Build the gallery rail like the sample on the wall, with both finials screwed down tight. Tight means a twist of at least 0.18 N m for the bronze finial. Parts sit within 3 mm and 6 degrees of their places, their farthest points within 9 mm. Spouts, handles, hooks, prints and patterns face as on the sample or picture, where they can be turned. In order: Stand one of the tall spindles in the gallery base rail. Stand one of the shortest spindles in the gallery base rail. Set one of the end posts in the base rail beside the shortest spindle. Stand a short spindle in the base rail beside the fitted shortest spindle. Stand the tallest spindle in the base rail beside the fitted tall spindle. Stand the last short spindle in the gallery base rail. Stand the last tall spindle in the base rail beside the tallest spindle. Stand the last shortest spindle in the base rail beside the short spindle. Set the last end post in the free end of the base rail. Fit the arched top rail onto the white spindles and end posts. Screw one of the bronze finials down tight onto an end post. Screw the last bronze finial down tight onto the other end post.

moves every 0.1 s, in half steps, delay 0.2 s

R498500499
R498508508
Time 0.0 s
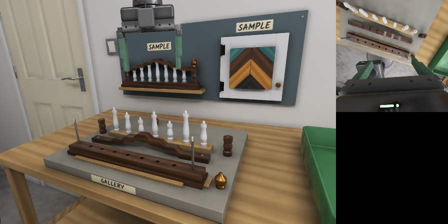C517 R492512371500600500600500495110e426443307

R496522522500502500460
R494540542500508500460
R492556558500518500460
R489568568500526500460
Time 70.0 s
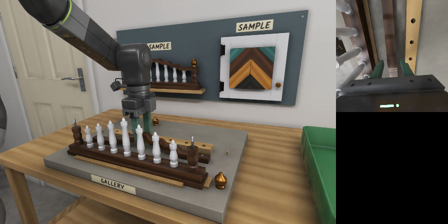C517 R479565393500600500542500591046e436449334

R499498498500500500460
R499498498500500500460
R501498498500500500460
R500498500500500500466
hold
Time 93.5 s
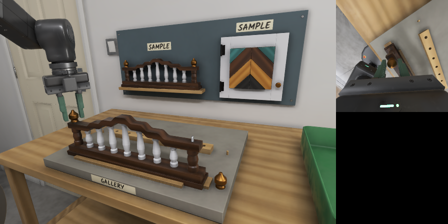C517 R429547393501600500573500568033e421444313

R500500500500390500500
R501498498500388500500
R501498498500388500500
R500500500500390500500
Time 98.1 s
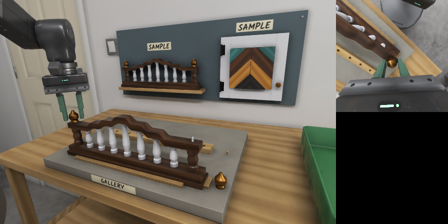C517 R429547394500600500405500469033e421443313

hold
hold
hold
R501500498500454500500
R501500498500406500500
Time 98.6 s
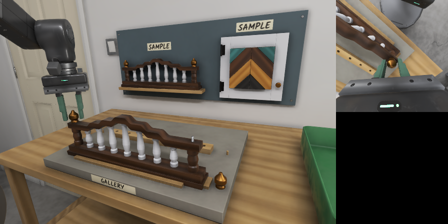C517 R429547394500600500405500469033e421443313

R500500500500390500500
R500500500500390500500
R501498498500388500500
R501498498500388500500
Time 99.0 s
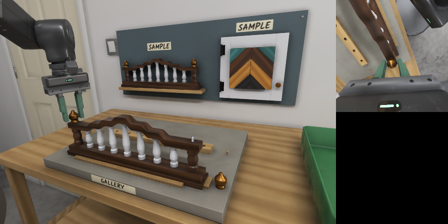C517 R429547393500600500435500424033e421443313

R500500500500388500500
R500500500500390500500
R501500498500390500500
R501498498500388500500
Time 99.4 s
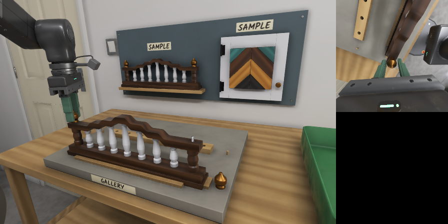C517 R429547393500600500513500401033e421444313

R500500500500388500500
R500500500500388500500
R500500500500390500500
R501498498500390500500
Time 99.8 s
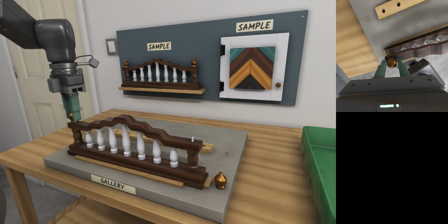C517 R429547393500600500582500443033e421444313

R501498498500388500500
R500500500500388500500
R500500500501388498500
R500500500501388498500
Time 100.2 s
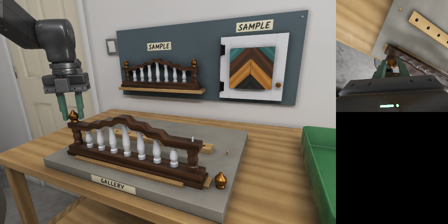C517 R429547393500600500597500523033e421444313

R501498498500390500500
R501500498500390500500
R500500500500388500500
R500500500500388500500
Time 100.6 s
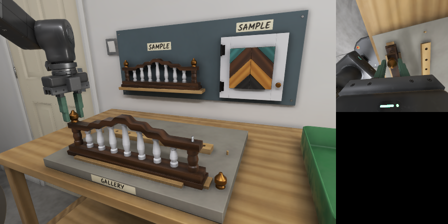C517 R429547393500600500548500588033e421444313

R500500500500390500500
R501498498500390500500
R501498498500388500500
R500500500500388500481
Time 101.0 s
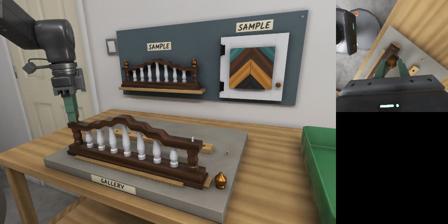C517 R429547394500600500467500594033e421444313

R500500500500388500500
R498500499500396500500
R499500498502436501500
R501500498502478501500
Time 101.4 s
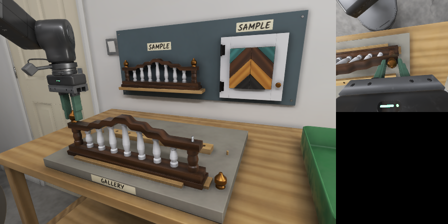C517 R429547394500600500408500538033e421444313

R501500498500496500500
hold
hold
hold
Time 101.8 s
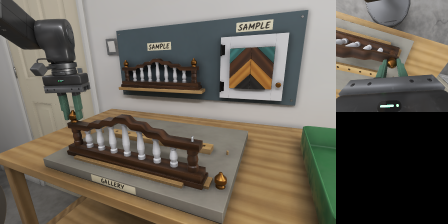C517 R429547394500600501401500510026e421443312

R501500498500548500500
R501500498500594500500
R501500498500610500500
R501500498500610500500
R501500498500612500500
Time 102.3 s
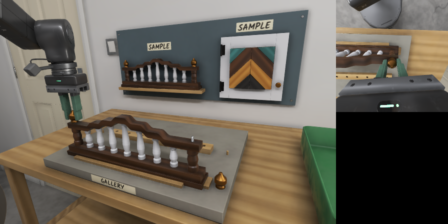C517 R429547394500600501410500543026e421443312

R501500498500612500500
R501500498500612500500
R501500498500610500500
R501500498500610500500
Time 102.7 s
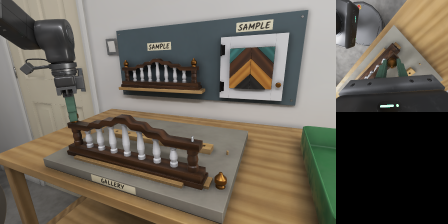C517 R429547393501600500472500596026e421443313

R501500498500612500500
R501500498500612500500
R501500498500612500500
R501500498500612500500
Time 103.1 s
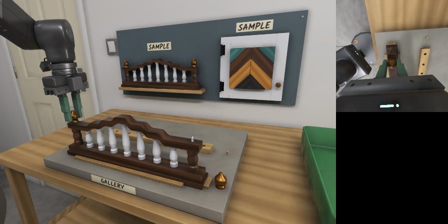C517 R429547393501600500552500585026e421444313

R501500498500612500500
R501500498500610500500
R501500498500610500500
R501500498500612500500
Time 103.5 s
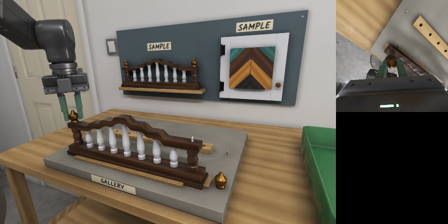C517 R429547393500600499598500518026e421444313

R501500498500612500500
R501500498500612500500
R501500498500612500500
R501500498500612500500
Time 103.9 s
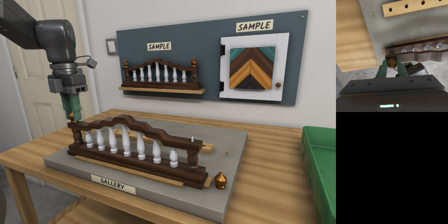C517 R429547393499600499580500439026e421444313

R501500498500610500500
R501500498500610500500
R501500498500612500500
R501500498500612500500
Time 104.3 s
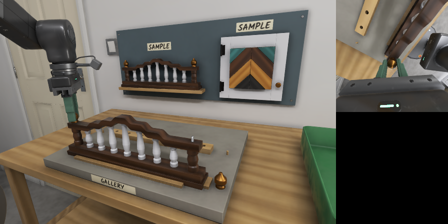C517 R429547393499600500508500400026e421444313

R501500498500612500510
R501500498500612500507
R501500498500604500500
R500500500500564500500
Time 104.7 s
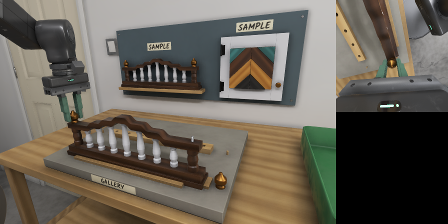C517 R429547394499600501431500427026e421443313

R500500500500522500500
hold
hold
hold
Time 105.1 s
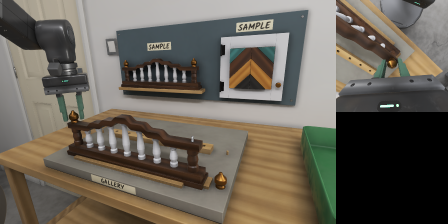C517 R429547393500600501405500469033e421444313

hold
R500498500500454500500
R498498499500408500500
R498500499500390500500
R501500498500388500500
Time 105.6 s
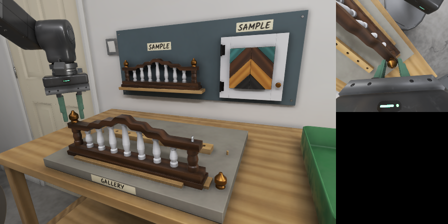C517 R429547394500600500415500448033e421443313

R501500498500388500500
R501498498500390500500
R500498500500390500500
R500500500500390500500
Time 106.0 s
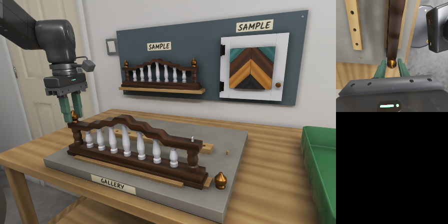C517 R429547393499600500482500402033e421444313

R500500500500388500500
R501500498500388500500
R501498498500390500500
R500498500500390500500
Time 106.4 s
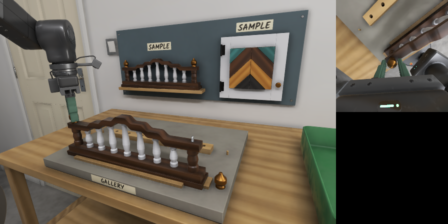C517 R429547393499600500561500421033e421444313

R500498500500388500500
R500500500500388500500
R500500500500388500500
R500500500500390500500
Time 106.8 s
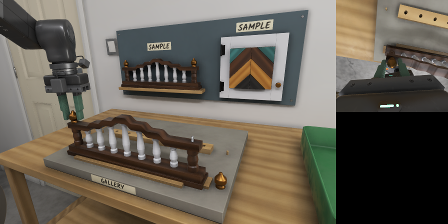C517 R429547393500600499600500492033e421444313

R501500498500390500500
R501498498500388500500
R500498500500388500500
R500500500500390500500
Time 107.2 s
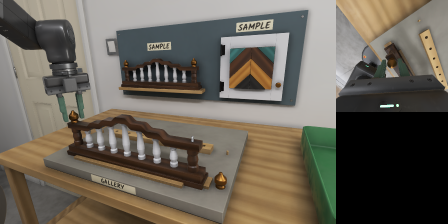C517 R429547393500600499573500568033e421444313

R500500500502390501500
R501498498502388501500
R501498498500388500500
R500500500500390500500
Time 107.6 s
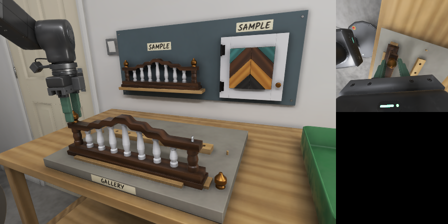C517 R429547394500600500498500600033e421444313

R500500500500390500500
R501500498500388500481
R501500498500388500500
R500498500500396500500
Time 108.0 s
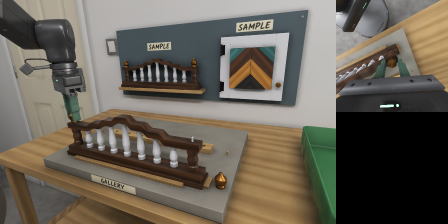C517 R429547394500600500425500566033e421444313

R500498500500436500500
R500498500502478501500
hold
R500498500500500500500
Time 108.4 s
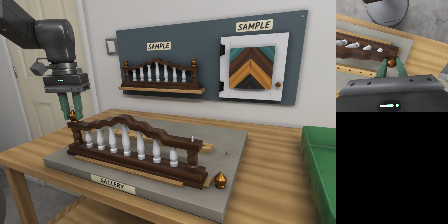C517 R429547393500600500401500512026e421444313

hold
hold
R499498498500546500500
R499498498500594500500
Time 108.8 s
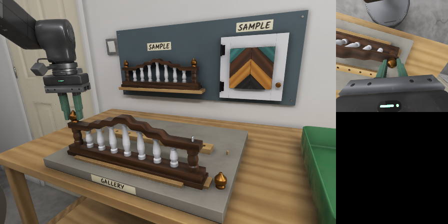C517 R429547394500600500401500511026e421444313

R501498498500610500500
R500498500500610500500
R500498500500612500500
R501498498500612500500
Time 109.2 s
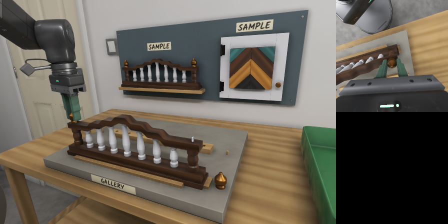C517 R429547393500600500428500569026e421443313

R501498498500610500500
R501500498500610500500
R501500498500612500500
R501500498500612500500
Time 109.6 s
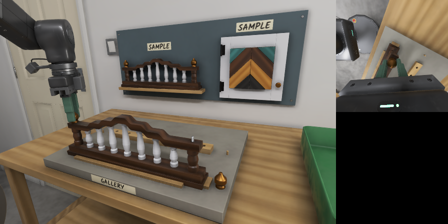C517 R429547393501600500503500600026e421444313

R501500498500612500500
R501500498500612500500
R498500499500612500500
R498500499500612500500
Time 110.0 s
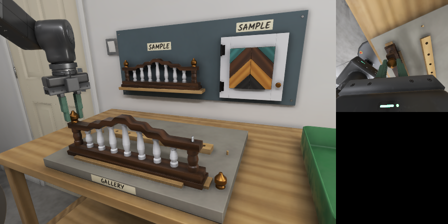C517 R429547393501600500576500564026e421444313

R500500500500610500500
R500500500500610500500
R501500498500612500500
R500500500500612500500
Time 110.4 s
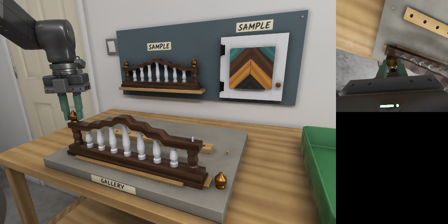C517 R429547393500600499599500487026e421444313

R500500500500612500500
R498500499500612500500
R498500499500610500500
R500500500500610500500
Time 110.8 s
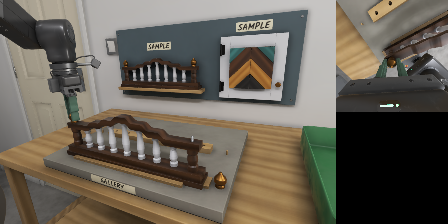C517 R429547393500600499556500417026e421444313

R500500500500612500500
R500500500500612500500
R500500500500612500500
R500500500500612500510
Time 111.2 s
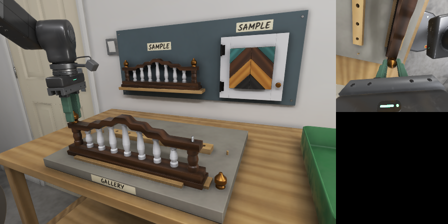C517 R429547393499600500476500403026e421444313

R500500500500610500507
R500500500500604500500
R499500498500566500500
R499500498
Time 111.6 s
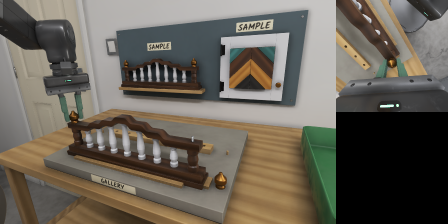C517 R429547394500600500412500452029e421444313

hold
hold
R500500500500500500500
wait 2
R501498498500454500500
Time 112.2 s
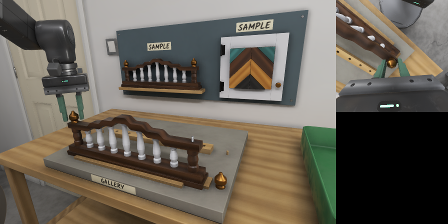C517 R429547394500600500405500470033e421444313

R501498498500406500500
R500498500500390500500
R500500500500390500500
R501500498500388500500
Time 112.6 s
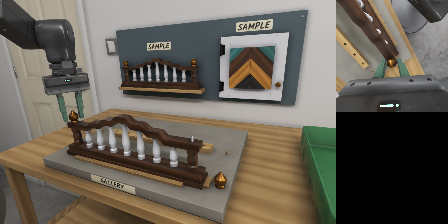C517 R429547393500600500427500432033e421444313

R501500498500388500500
R500498500500390500500
R500498500500390500500
R501500498500388500500
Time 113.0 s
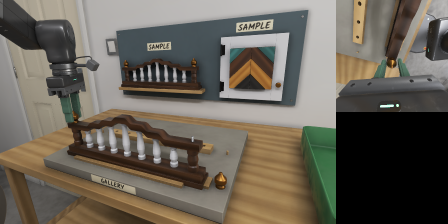C517 R429547393500600500502500400033e421444313

R501500498500388500500
R500500500500388500500
R500498500500388500500
R500498500500390500500
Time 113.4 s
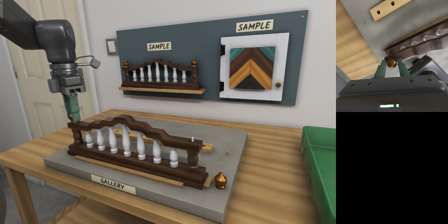C517 R429547393500600500575500434033e421444313

R501498498500390500500
R501500498500388500500
R500500500500388500500
R500500500500388500500
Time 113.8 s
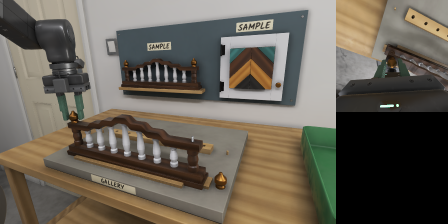C517 R429547393500600499599500512033e421444313

R500500500500390500500
R501498498500390500500
R501498498500388500500
R500500500500388500500
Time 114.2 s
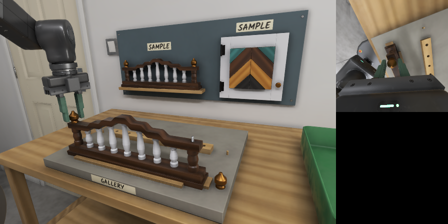C517 R429547393500600500558500582033e421444313

R500500500500388500500
R500498500500390500500
R501498498500390500500
R500500500502388501500
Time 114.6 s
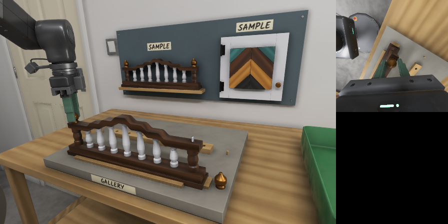C517 R429547394500600500478500597033e421444313

R498500499502388501493
R499500498500390500500
R501500498500396500493
R500500500500434500500
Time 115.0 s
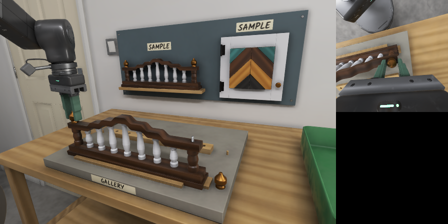C517 R429547394500600501413500549033e421443313

R500498500500476500493
hold
R500498500500502500493
R500498500500502500493
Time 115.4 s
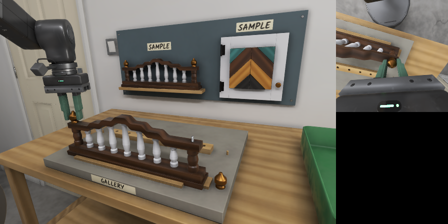C517 R429547393500600500401500511026e421444313

hold
hold
R500498500500546500500
R500498500500592500500
R501498498500610500500
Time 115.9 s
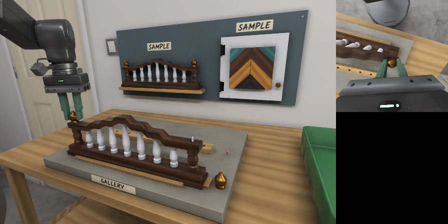C517 R429547393500600500401500511026e421444313

R501498498500612500500
R501498498500612500500
R501498498500612500500
R501498498500612500500
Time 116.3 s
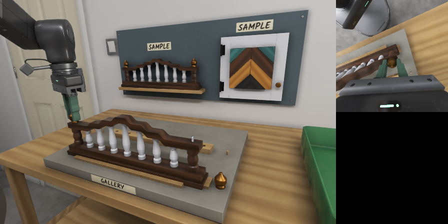C517 R429547394500600500436500577026e421444313

R501498498500610500500
R501498498500610500500
R501498498500612500500
R501500498500612500500
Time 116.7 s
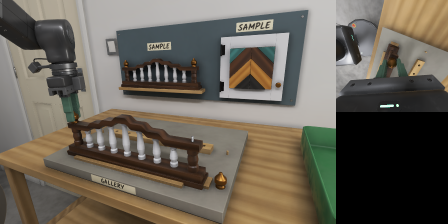C517 R429547394500600500514500599026e421444313

R501500498500612500500
R501500498500612500500
R501500498500612500500
R501500498500610500500
